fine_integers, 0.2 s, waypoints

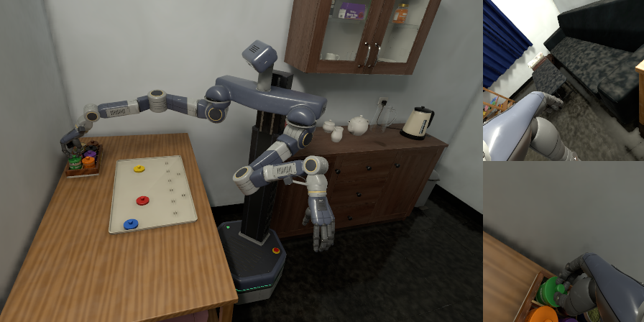R 536 -718 103, -1 1 -100, 69 -73 -1, 9, tips 16 32 124, 24 56 125, 6 55 126, -10 43 56, -22 41 51. L 422 415 146, 0 0 -100, -77 -64 0, 96, tips 15 12 123, 21 -106 124, 4 -106 125, -13 -107 122, -28 -104 102. Base. Camera 1164 498 817, -77 -39 -50, -50 86 9
53554,-71796,10332,-29056,-11572,12,902,1573,3176,12415,2360,5649,12516,561,5507,12564,-1004,4273,5607,-2181,4145,5104,42175,41472,14551,28422,-13260,7,9600,1505,1199,12309,2110,-10567,12423,401,-10620,12530,-1255,-10690,12154,-2815,-10437,10222,0,0,0

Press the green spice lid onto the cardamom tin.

53572,-71909,10045,-29129,-11590,22,0,1588,4841,11853,2198,4845,12226,529,4537,12092,-1053,4221,5654,-2144,4145,5109,42111,41486,14566,28415,-13253,28,9600,1504,1199,12309,2110,-10567,12423,401,-10620,12530,-1255,-10690,12154,-2815,-10437,10222,-1,1,1
